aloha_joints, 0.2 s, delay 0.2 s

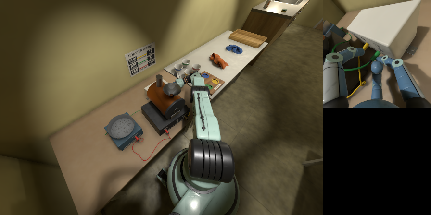R joints 52 93 19 62 95 28, 505 -371 49, 48 75 -47, 18 -60 -78, 29, tips 0 -41 142, -1 5 143, 18 -10 95. Torso joints 281. Base. Camera 25 159 772, 42 -39 -82, -68 -73 0
[0.911, 1.632, 0.326, 1.080, 1.664, 0.483, 0.20, 0.000, -0.041, 0.142, -0.001, 0.005, 0.143, 0.018, -0.010, 0.095, 0.281, 0.000, 0.000, 0.000]

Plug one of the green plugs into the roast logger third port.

[0.926, 1.576, 0.491, 1.126, 1.569, 0.430, 0.23, 0.000, -0.044, 0.143, -0.004, -0.007, 0.137, 0.018, -0.011, 0.095, 0.282, 0.000, 0.000, 0.000]
